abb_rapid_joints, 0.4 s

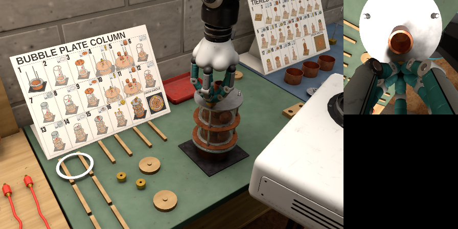R joints 7 8 139 0 32 -146, 396 -43 232, 0 0 -100, -76 65 0, 11, tips 0 -14 147, 13 -4 146, 7 11 146, -8 11 146, -12 -4 146. Torso joints 813. Base. Camera 38 544 679, 51 -62 -60, -77 -64 0
MoveAbsJ [7.4,8.3,139.4,-0.1,32.3,-146.4], vmax, fine, tool0;
g_MoveTo 10.6;
Set_thumb [0.0,-13.9,146.6];
Set_index [13.0,-3.9,146.3];
Set_middle [7.1,10.5,146.4];
Set_ring [-8.1,10.6,146.4];
Set_little [-12.5,-3.8,146.3];
Set_torso [813.4];
Set_base [0.0,0.0,0.0];

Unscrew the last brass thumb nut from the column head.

MoveAbsJ [7.3,7.6,139.4,-0.3,32.9,-146.5], vmax, fine, tool0;
g_MoveTo 37.0;
Set_thumb [0.0,-25.5,146.6];
Set_index [23.4,-8.0,145.9];
Set_middle [15.3,20.9,147.1];
Set_ring [-15.2,21.3,146.9];
Set_little [-23.7,-7.9,146.5];
